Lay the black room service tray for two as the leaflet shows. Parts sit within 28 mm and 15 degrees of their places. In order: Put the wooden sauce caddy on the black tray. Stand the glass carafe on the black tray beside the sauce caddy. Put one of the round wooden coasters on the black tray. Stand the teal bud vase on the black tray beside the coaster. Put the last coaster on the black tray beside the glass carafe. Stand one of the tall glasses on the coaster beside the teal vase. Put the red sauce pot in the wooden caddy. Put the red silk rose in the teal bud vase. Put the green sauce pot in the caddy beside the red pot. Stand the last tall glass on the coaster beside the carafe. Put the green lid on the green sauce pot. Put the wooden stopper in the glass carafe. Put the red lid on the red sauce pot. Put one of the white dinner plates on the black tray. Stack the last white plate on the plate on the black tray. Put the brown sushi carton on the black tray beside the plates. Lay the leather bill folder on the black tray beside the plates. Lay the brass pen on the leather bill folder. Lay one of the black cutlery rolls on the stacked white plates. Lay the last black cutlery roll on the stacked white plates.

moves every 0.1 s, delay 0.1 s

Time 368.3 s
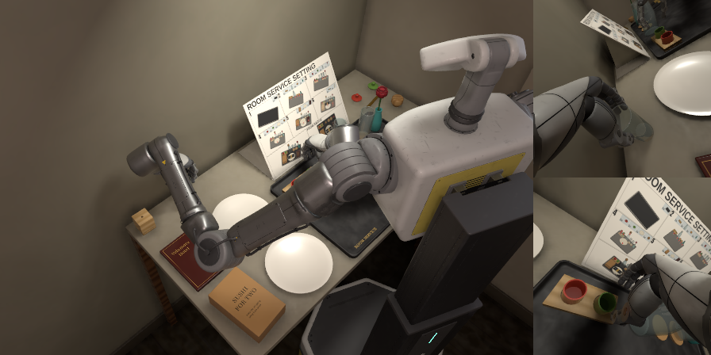C551 R539797506500600500444500583054t513515634i525586635m507586635r489587632e637774492 L432791480500600500441500419046t513484634i525422636m506422635r489427632e469751395

Lt501482497i499510498
Lt501481497i499513497m500509498r500501500
Lt501482497r500502500
R503493502 L502491499t501482497
R505482506 L502481499t501482497m500508498
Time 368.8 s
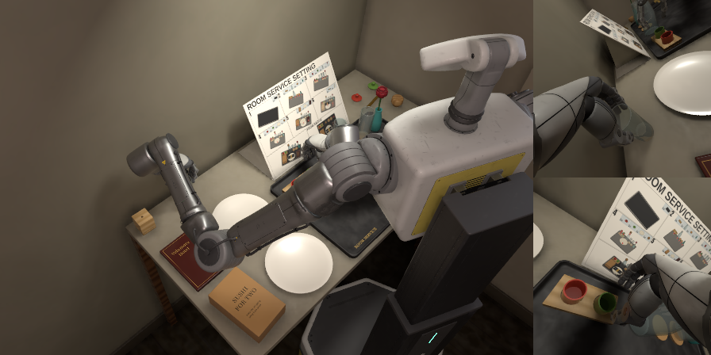C551 R539797506500600500444500583054t513515634i525586635m507586635r489587632e637773492 L432791480500600500441500419043t513483634i525422636m507423636r489429632e469751395

R509469512 L509472503t501481497
R513457519500501500500e495488518 L521470508500498500500t501481497
R515450523e496479533 L534472513500497500500t501481497
R515448524500501500500e499467548 L543475518500496500500t501481497
R516449525e504457557 L548477520500495500500t501481497e509512508
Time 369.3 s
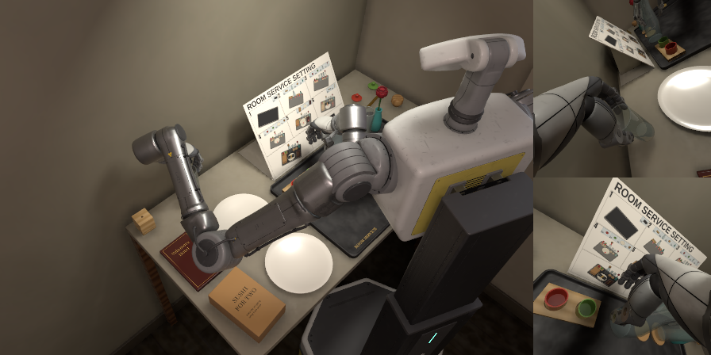C551 R544778515500600500445500583054t513515634i525586635m507586635r489587632e637765505 L441778483499600500444500417044t513483634i525423635m507423636r489430632e469751394

R518450528500501500500e506458550 L549477520500495500500t501481497
R521460533500502499500e511469534 L549477519500495499500t501481497
R525473540 L549477519500495499500t501481497
R528488546500502500500 L549477519500495499500t501481497
R530503548 L549477519501496500500t501481497
